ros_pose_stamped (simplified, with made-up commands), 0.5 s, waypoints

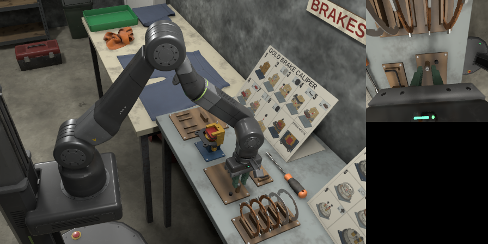R 574 -134 58, 0 0 -100, -98 -18 0, 23. Base. Camera 196 -799 970, 19 73 -66, 97 -23 2
pose: {position: {x: 0.5741, y: -0.1342, z: 0.0576}, orientation: {x: -0.767, y: 0.642, z: 0.000, w: 0.000}}
gripper: {position: 0.0228}
base: {forward: 0.0000, left: 0.0000, turn_left: 0.000}

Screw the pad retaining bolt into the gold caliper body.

pose: {position: {x: 0.5740, y: -0.1342, z: 0.0575}, orientation: {x: -0.768, y: 0.641, z: 0.001, w: 0.000}}
gripper: {position: 0.0000}
